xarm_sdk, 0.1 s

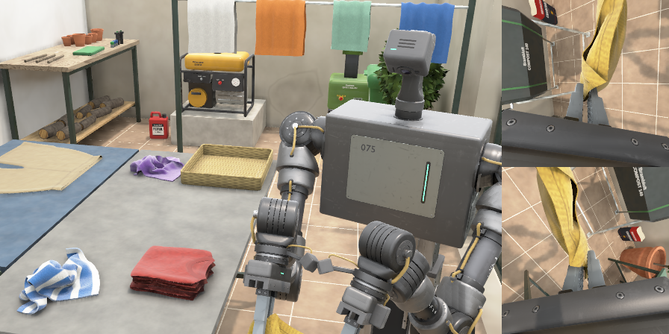R 604 -86 289, 56 15 -82, 83 1 56, 8. L 598 62 287, 55 -14 -82, -83 -1 -56, 8. Base. Camera 1304 287 923, -81 -46 -37, -50 87 1
right.set_servo_cartesian([603.6, -85.9, 288.8, 145.5, -7.0, 95.1])
right.set_gripper_position(64)
left.set_servo_cartesian([598.4, 62.1, 287.4, -146.0, -7.1, -93.8])
left.set_gripper_position(65)
base.move(0.0, 0.0, 0.0)

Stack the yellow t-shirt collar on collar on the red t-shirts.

right.set_servo_cartesian([603.1, -86.5, 289.7, 145.4, -7.0, 94.9])
right.set_gripper_position(51)
left.set_servo_cartesian([597.7, 61.8, 287.9, -145.5, -7.1, -94.4])
left.set_gripper_position(63)
base.move(0.0, 0.0, -4.8)
